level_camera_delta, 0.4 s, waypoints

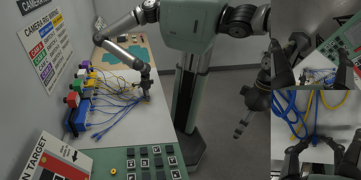R 35 773 904, 1 100 0, -27 0 96, 23, tips 0 -21 145, 23 103 129, 0 20 147, -23 103 129. L 364 459 374, -1 100 -1, -73 -1 -68, 126, tips 0 76 145, 23 -101 131, 0 -74 146, -23 -103 129. Base. Camera 791, -3 62 78, 100 5 0

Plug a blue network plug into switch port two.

R497500496500478500501t500500500i500499500m500500500r500500500 L500500500500500500499t500500500i500498499m500500500r500500500
